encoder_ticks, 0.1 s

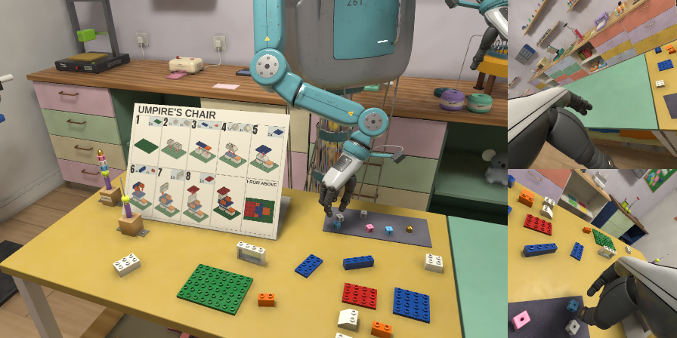R joints 27 16 -58 72 1 -97 126, 401 -223 55, 0 0 -100, 21 -98 0, 12, tips 15 28 124, 16 66 125, 7 44 74. L joints 47 44 -55 134 32 -99 66, 400 170 349, 0 0 -100, -100 0 0, 96, tips 15 12 123, 21 -106 124, 4 -106 125. Torso joints 523. Base. Camera 1034 -637 580, -83 27 -49, 32 95 -2
2354,2232,1385,2867,2059,946,3478,12,15,28,124,16,66,125,7,44,74,2581,2552,1427,3571,2413,927,2801,96,15,12,123,21,-106,124,4,-106,125,523,0,0,2048

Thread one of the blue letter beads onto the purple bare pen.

2355,2219,1383,2831,2054,970,3481,12,15,28,124,15,65,125,6,43,74,2580,2553,1427,3571,2413,928,2801,96,15,12,123,21,-106,124,4,-106,125,523,0,0,2048
